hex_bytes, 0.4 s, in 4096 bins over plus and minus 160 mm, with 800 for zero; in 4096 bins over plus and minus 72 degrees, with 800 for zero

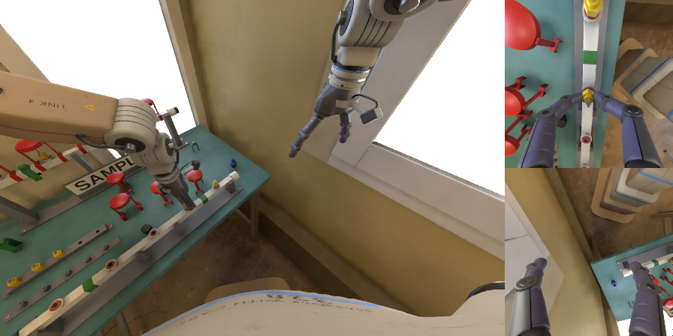R 166 275 316, 0 100 0, -93 0 -36, 126, tips 0 -74 146, 0 74 147. L -210 477 264, 0 100 0, 78 -1 -63, 12, tips 0 14 146, 0 -15 146. Base. Camera 587, 0 75 66, 100 0 0

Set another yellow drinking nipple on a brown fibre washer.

800800800800800800000800800800800800800800800800800800800D528008DC8418006E585D800800800
